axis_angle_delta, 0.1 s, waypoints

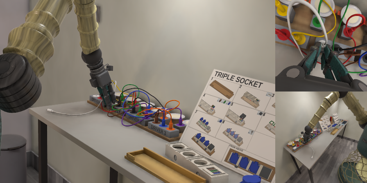R 885 -157 899, 33 -24 -91, -57 -82 1, 12. Camera -927 -932 1422, 92 32 -24, 34 -94 4

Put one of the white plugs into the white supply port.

position: 0.1 0.0 0.0; rotation: 0.81 0.27 0.52 0.2; gripper: 2.8
